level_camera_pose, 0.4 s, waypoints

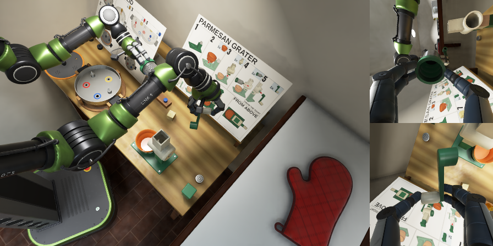R 144 711 392, 15 98 -8, -96 17 22, 39, tips 0 -27 144, 12 29 146, -12 29 146. L -68 672 545, 58 -14 -80, 25 97 1, 50, tips 0 33 144, 12 -35 146, -12 -34 147. Camera 961, 9 90 43, 100 -10 0
R536678348515598492404517522039t500500500i500500500m500500500 L483668386558486420525597501050t500500500i500500500m500500500

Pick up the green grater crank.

R536705319482594472419502559023t500526490i500477493m500477493 L467698363571498429503600501035t500468489i500530491m500531490
